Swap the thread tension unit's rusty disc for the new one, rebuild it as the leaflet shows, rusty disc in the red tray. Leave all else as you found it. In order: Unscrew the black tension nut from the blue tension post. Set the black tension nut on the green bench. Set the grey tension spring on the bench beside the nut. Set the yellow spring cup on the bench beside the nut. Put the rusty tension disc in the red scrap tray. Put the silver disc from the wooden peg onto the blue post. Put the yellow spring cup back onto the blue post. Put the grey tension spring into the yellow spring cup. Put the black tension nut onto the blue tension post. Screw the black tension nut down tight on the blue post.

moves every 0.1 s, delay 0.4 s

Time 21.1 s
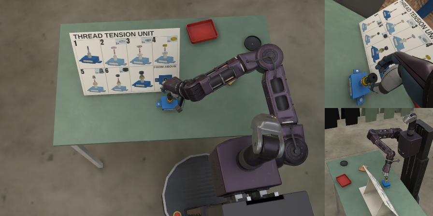C570 R509792366500600500425499566036t513515605i520564605m506564605r492533555l483533550e589733374

hold
hold
R497500509
R494500518
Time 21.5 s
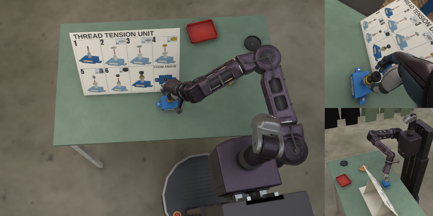C570 R510795366500600500425500566036t513515605i520564605m506564605r492533555l483533550e589735375

R492500519
R491499514
R488500507t501507499
R486500501t502508499
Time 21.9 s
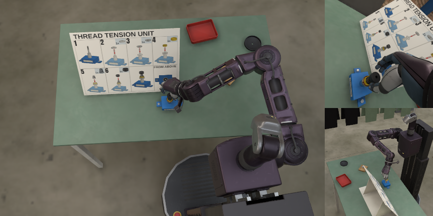C570 R508795369500600500425500566039t513512605i520564605m506564605r492533555l483533550e589736375

R486500495t504507499
R488500489t506506500
R493500485t507501501
R500500484t505497501e497506499
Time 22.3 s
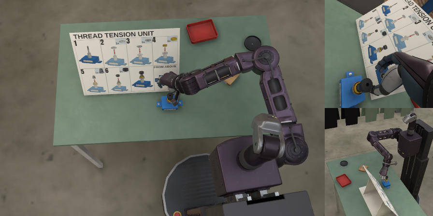C570 R505795374500600501425500566038t508513604i520564605m506564605r492533555l483533550e587736375

R506500486t503495501
R511500488t500494501
R517499492t498494501
R521500496
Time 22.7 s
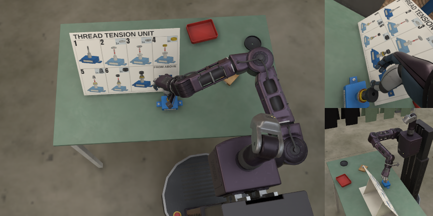C570 R502795369500600501425499566030t515521604i520564605m506564605r492533555l483533550e584737374

R515500498t497498500
Rt498500500
R500500499500500499500
Rt499501500
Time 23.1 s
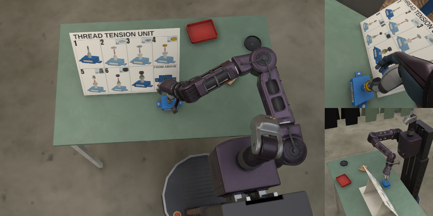C570 R508795366500600501425499566037t515515605i520564605m506564605r492533555l483533550e589738375

R499500499
Rt499506500i500496500m500495500
hold
Rt500505500i500495500m500495500
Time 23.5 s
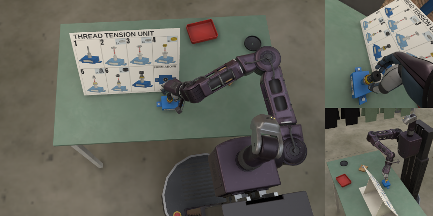C570 R510795366500600501425500566037t513514605i520564605m506564605r492533555l483533550e590737375

Rt500505500i500496500m500495500
Rt500505500i500496500m500495500
Rt500505500i500496500m500495500
Rt500500499i500496500m500495500
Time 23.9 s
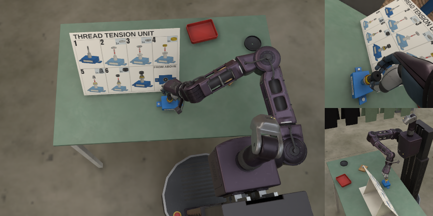C570 R510795366500600501425500566027t512520605i520560605m506559605r492533555l483533550e590737375

Ri500496500m499500500
Ri500495500
Rt500501500i500499500m500499500
Rt501507499i499499499m500496499
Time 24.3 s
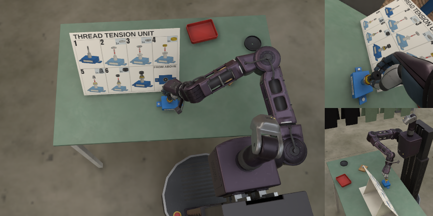C570 R510795366500600501425500566020t513523605i520556605m506555605r492533555l483533550e590737375

R500500499t501511498i499497499m500494498r500500498l500500498
R500500499500493500500t501509498
R500500499500480500500t501509498i499496499r500500497
R500500499500467500500l500500498
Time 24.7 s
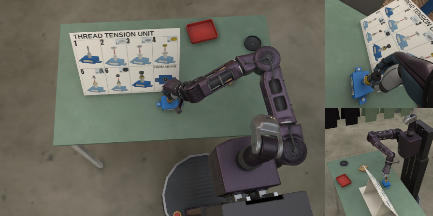C570 R510795366500600501425500566020t513521604i520554605m505554606r492533555l483533550e590737375

R500500500500458499500r500500498
R500500499500453499500t500510497i499495498m500494498r500500498l500500498
R500500499500453500500t500511497i499494498r500500498l500500498
R499500499499455500500t500512496i499493498m500493497r500500498e500526503
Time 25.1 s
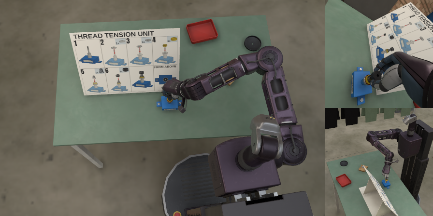C570 R510795366500600501411500545018t513523604i520554605m505554605r492533552l482533548e594738376

R500500499499460500500t501512497r500500498l500501498e494536503
R500500499500466500500
R499499499501480500500r499501498
R499496498
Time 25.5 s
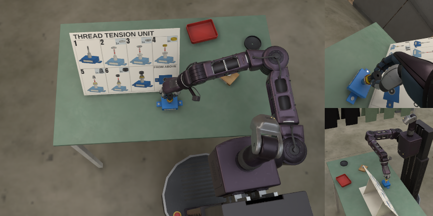C570 R510795366501600501402501482018t513523604i519554605m505554605r492533550l482533545e598744377

R500489498
R503486498i500495499m500494498r500501499l500501499
R511489496500502500500
R522496493500504500500
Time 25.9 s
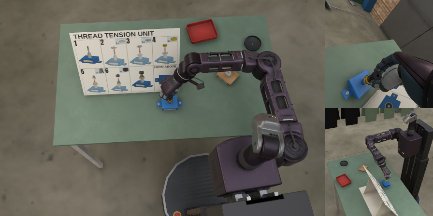C570 R510794366500600501412500452018t513523604i519553605m505553605r492534548l482534544e595751377

R535507490500506500500e539498501
R544516488500508500500e548501499
R547521487500508500500i499494498r500501500e549504495
R542525488500508500500
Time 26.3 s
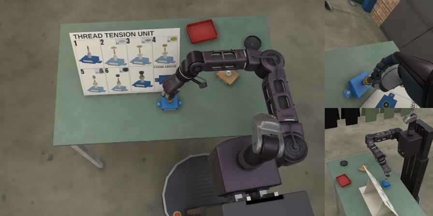C570 R513790365500600501411500454018t513523604i520554605m505554605r492535547l482535543e597749377

R531532491499508499500
R518534494499507499500
R507534497500504499500
R502530498500502500500
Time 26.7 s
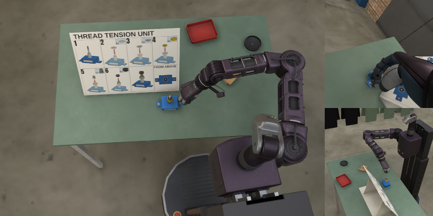C570 R533799360499600501406500465018t513523604i520553605m505554605r492535547l482535543e619750376

R500522499
R499514499
R499507500
R499504499
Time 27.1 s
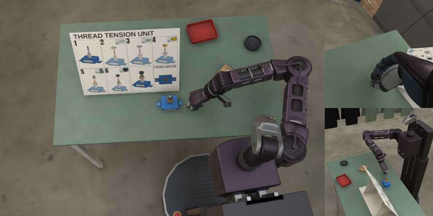C570 R538811359500600500404500472018t513523604i520553605m505554605r492536547l482535543e624756375

hold
hold
Rt500512497i499495499
Rt500506499i499498499m500497499
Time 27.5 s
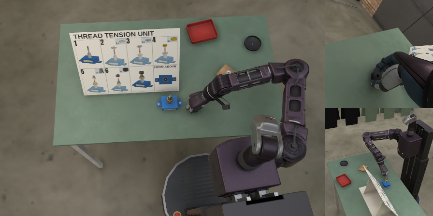C570 R538816359500600500404500472018t513523604i520553605m505554605r492536547l482535543e624761375

Rt500499500i500501500m500501500
Rt500498500i500502500m500502500
Rt500496500i500504500m500504500
Rt500492500i500509500m500510500r500500501l500499502
Rt500493500r500499503l501498503
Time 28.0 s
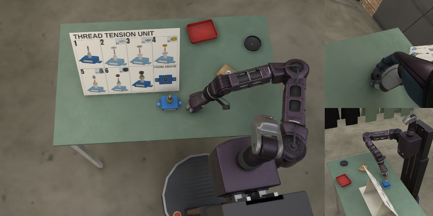C570 R538816359500600500404500472019t512522605i520554605m505554605r492536547l482535543e624761375

Rt500496500m500506500r500497504l501497503
Rr500499505l500499504
Rl500500503
Rr500500502
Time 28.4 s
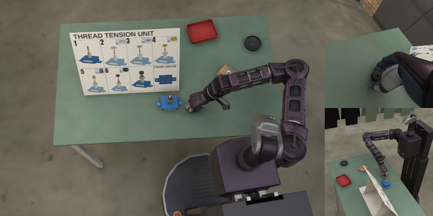C570 R538817359500600500404500472034t512516605i520562605m505562605r492535548l482534545e624761375

R499497500r500500502l500500501
R499492499l500500502
R499486499r500500502e500487501
R499480499
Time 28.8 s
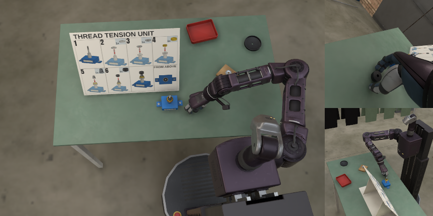C570 R538817359500600500404500472037t512514604i520564605m505564605r492534553l482533548e624761375

R499480499
R499484499
R499489500
hold
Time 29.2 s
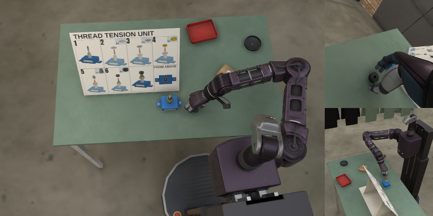C570 R538811359500600500404500472037t512514605i520564605m505564605r492534555l482533550e624756375

R499499499
hold
hold
hold
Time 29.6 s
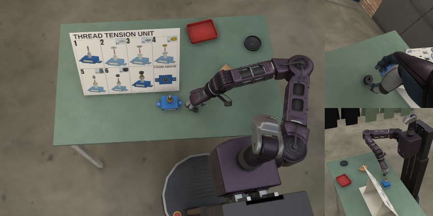C570 R538807359500600500404500472037t512514605i520564605m505564605r492534555l482533550e625754375

Rt500497500i499505501m499495498
Rt500489501i497513502m499485489
Rt501481500i496518501m499475473
Rt500479498i495518498m500479466
Rt501484498i495513497m501488473
Rm501496485
Rt500497499
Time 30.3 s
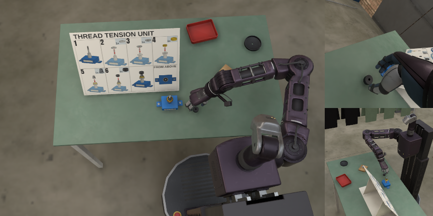C570 R538807359500600500404500472042t512508605i519573607m505554599r492534555l482533550e625754375

Rm500500495
hold
hold
R499498499499503499500t500511501i500493501
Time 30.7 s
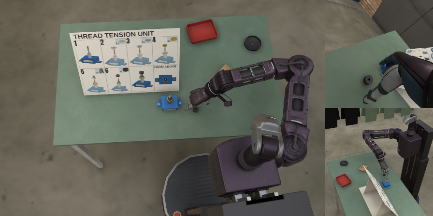C570 R538807359500600500404500472060t513489603i513587604m505537566r492534555l482533550e625754375

R499495500498506499500t500518501i500488501
R499491500496510499500i500488500
R499488500494513499500t500514500i500492499
R498486500493516499500t500513500i500491499
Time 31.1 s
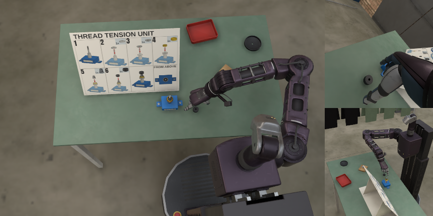C570 R538807359500600500404500472060t513490603i513588604m505537563r492534555l482533550e625754375

R496487501492517500500t500513500i500487500
R493489503492518500500i500487500
R490492505492518500500t500501500i500493500
R488494506493517501500t500501500i500495500
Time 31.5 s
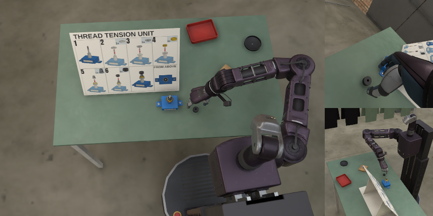C570 R538803359501600495401500485035t513507604i513574605m505537562r492534555l482533550e625752375

R487495506493517502500t500498500i500499500
R487496506492517502500t500504499i500495499m500500499r500500499l501500499
R486496506492518503500t500502500i499499500m500499500r499500500l501500500e494502502
R486496506493518503500t500504500i500496500m500500499r499500500e495500502
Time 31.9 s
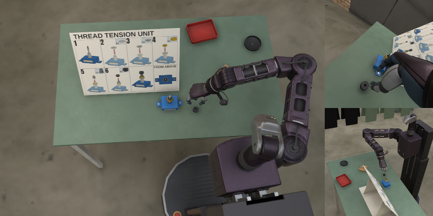C570 R535798360498598482401500513018t513518604i513561605m505537562r492534555l482533550e625751375

R487496506493518503500t501507499i501492498m500500498r500501498l500500498
R487496506493517504500t500501500i500498500m500500501r501500500l500499500
R487496505494517505500t500498501i500503501r500500501l500500501
R487496505494518505500i499505501l500500501
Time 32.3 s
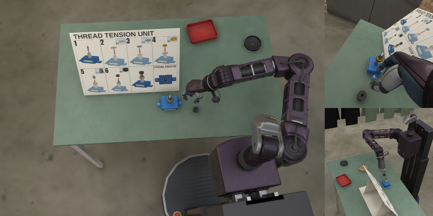C570 R529797363489595473407500537014t513520604i513558605m505536562r491534555l482533550e622751376

R487496505494518505500
R487496505494518506500t500499500
R487496505495517506500
R487497504496517506500
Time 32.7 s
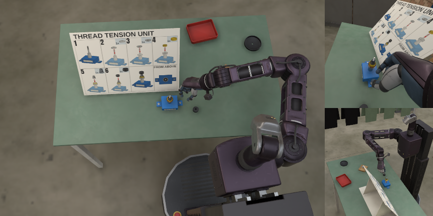C570 R524795365476592468419500559012t513522604i513557605m505536562r492534555l482532550e620754376

R487499503496516506500
R487504500497511504500
R487510498498507502500
R488514495e488511500
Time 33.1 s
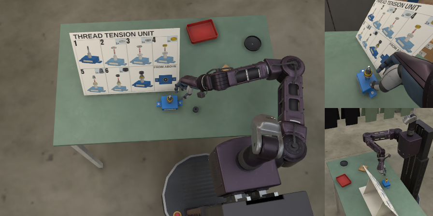C570 R518793368461586468437500577014t513520605i513558605m505536563r491534556l482533550e617760376

R489515494500501501500e490511499
R492513494e493508499
R495509496e495506499
R497504498e497505499
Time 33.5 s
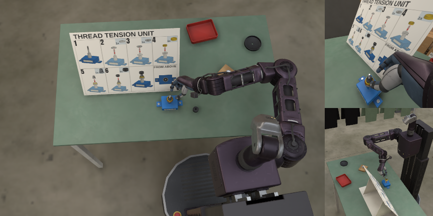C570 R513795368452583471449500586014t513520605i513558605m505536563r491534556l482533550e612765376

Re499501500
hold
hold
hold
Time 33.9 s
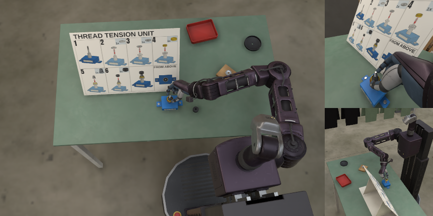C570 R510800367451582471449500586014t513520605i513558605m505536563r491534556l482533550e610768376

Rt500505500i500496500
hold
Rt500505500i500496500
Rt500504500i500496500
Rt500504500i500496500
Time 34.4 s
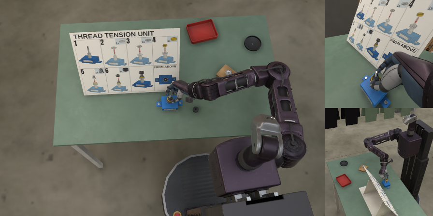C570 R510800367451582471449500586014t513520605i513558605m505536563r491534556l482533550e610768376

Rt500504500i501496500
Rt500501500i501495500
Rt500502500i500499500
Rt500505498i500496498m500500498r500500498l500500499
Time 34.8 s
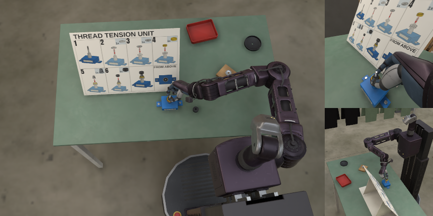C570 R510800367451582471449500586006t513526605i513553605m505536563r491534556l482533550e610768376

Rt500506498m500500497l501500498
R499499499t500507498i500495498r500500497
R499497499i501495499m500500497l501500498
R499493499r500501498
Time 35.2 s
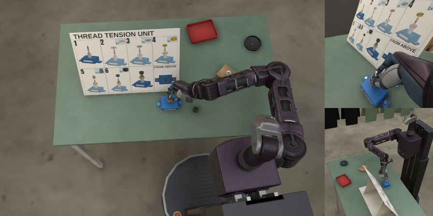C570 R510800367451582471449500586004t513527605i513551606m505536563r491534556l482533550e610768376

R499487499t501506499m500500498l500501498
R499482499
R499478499
R503480500
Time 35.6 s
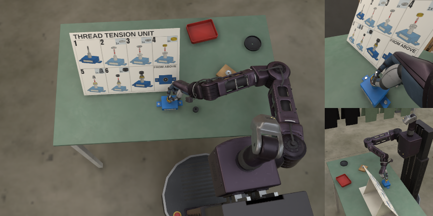C570 R510799367451582471449500586003t513528604i513550605m505536559r491534553l482533548e609767376

R510486503
R521498508
R532511513
R538523515e545509490
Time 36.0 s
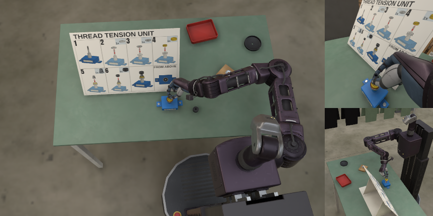C570 R510793367451582471449500586003t513528605i513550605m505536558r491534552l482534546e609763377

R540530515
R537533513
R532534512
R524532509
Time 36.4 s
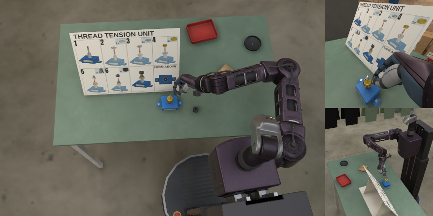C570 R520793371451582471449500586002t513528605i513550605m505536558r491535552l482534546e623763374

R515528506
R507522502
R501516500
R499510500
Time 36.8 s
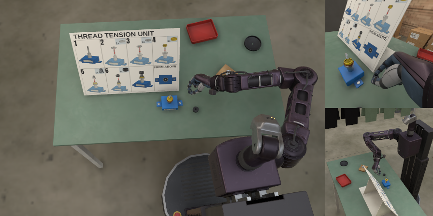C570 R535806377451582471449500586002t513528605i513550605m505536558r491535552l482534546e637770368

R499505499
R499502499
hold
hold
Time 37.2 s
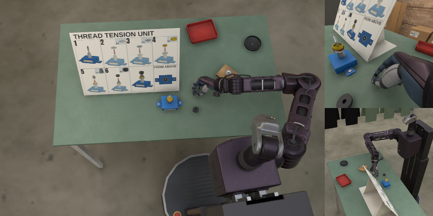C570 R538815378451582471449500586002t513528605i513550605m505536558r491535552l482534546e639774366

hold
Rt501504499i500496499r500500499
Rt500501500i500499500r500500499
Rt500499500i500501500r500500501
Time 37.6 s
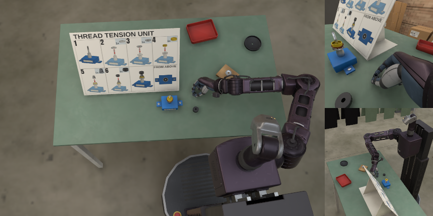C570 R538816378451582471449500586003t513528605i513550605m505536558r491535552l482534546e639774366

Rt500497500i500503500r500500501
Rt500495500i500505500
Rt500492500i500508500m500500502r500500502l500500501
Rt499494500i499505500l500499502
Rt499497500l500499502
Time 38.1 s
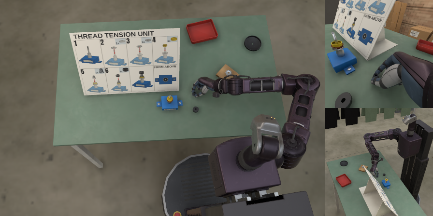C570 R538816378451582471449500586005t513527605i513552606m505536558r492534552l482534546e639774366

Rm500500502r500500502l501499502
Rl500500501
R499499500m500500502l500500502
R499495499
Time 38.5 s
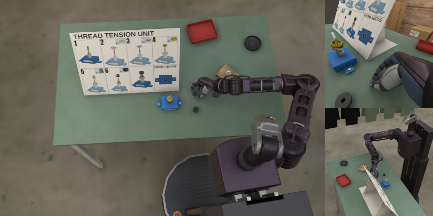C570 R538816378451582471449500586015t512520605i513558606m505536560r492534554l482533549e639774366

R498489498e499491503
R491481496e493487507
R482474493t500497500i500503500
R471471489
R463471486
R459474485
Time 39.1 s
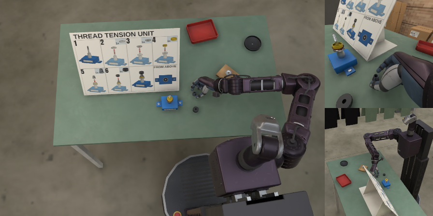C570 R538814378451582471449500586015t512520605i512558606m505536562r492534555l482533550e639773366

R461478485
R468488487e465495508
R476500489e473500504
R483510491
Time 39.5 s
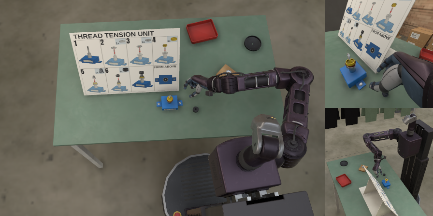C570 R527803374451582471449500586019t512517605i513561606m505536562r492534555l482533550e628768372

R488514493
R492512494
R495508496
R497504498
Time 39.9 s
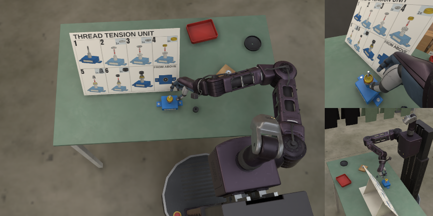C570 R513798368452583471449500586019t512517605i513561606m505536562r492534555l482533550e612768376

hold
hold
hold
R500499499
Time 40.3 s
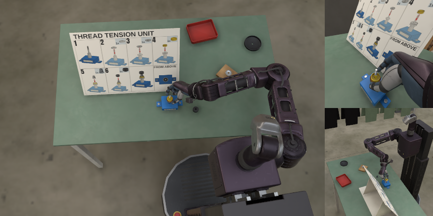C570 R510802366451583471449500586019t512517605i513561606m505536562r492534555l482533550e610771375

Rt500508500i500494500
hold
Rt500508500i500494500
Rt500507500i500494500
Rt500504499i500496499
Rt501506498i501494498m500500499r500500499l501500498
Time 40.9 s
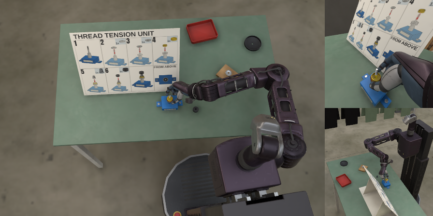C570 R510802366451582471449500586012t512522605i513558606m505536562r492534555l482533550e610771375

Rm500500498r500500498
R499498499t500509498i501492499m500500497
R499495499t500509498r500500498l500500498
R499490499
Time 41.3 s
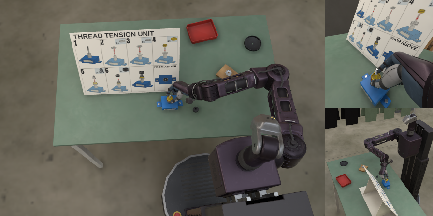C570 R510802366451582471449500586009t512524605i512555606m505536562r492534555l482533550e610771375

R499485499i501492498m500500498r500500498
R499480499
R500476499
R501473499
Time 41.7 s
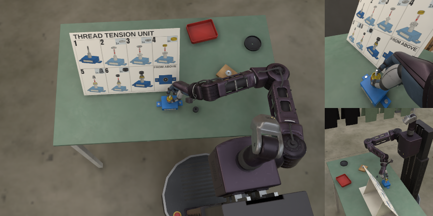C570 R510800366451582471449500586009t512524605i512555606m505536559r492534553l482533547e610770375

R504471499e502477503
R513474497e513477502
R525478496l500501499e525482499
R539487496
